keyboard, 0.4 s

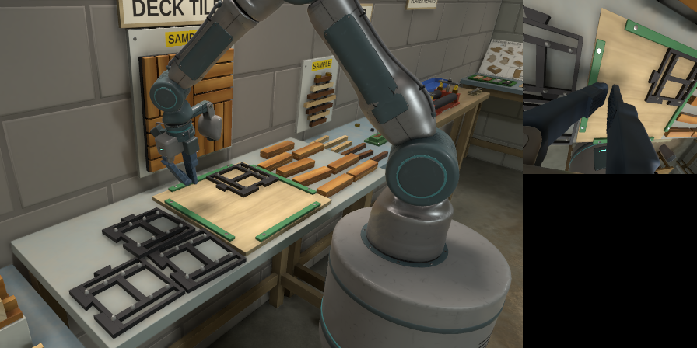R -156 477 945, 12 97 20, 67 -23 71, 5. Base. Camera 582, 2 43 90, 100 -5 0

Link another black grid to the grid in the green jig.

> a18 f2 s19 l2 z2 B 0 0 0.1
